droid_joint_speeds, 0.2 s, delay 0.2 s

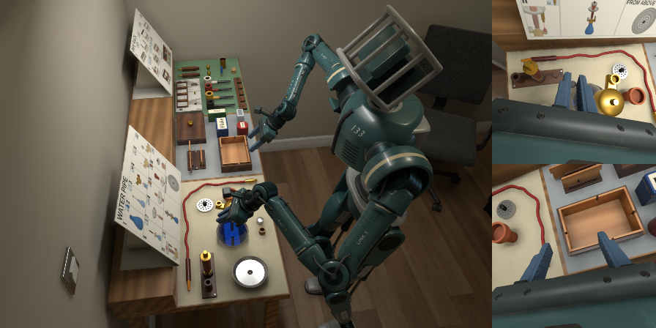R joints 74 85 -115 136 11 -54 -91, 377 -328 137, 65 -6 -76, -9 -100 0, 73. L joints 47 34 -55 112 32 -77 -139, 537 101 212, 63 -21 -75, -32 -95 0, 11. Torso joints 480. Base. Camera 563 926 1291, -9 -70 -71, -99 13 0

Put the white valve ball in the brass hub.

[0.00, 0.00, 0.00, 0.00, 0.00, -0.01, 0.00, 0.34, 0.02, -0.25, -0.15, 0.00, -0.13, -0.07, 0.12, 0.92, 0.000, 0.000, 0.000, 0.00]
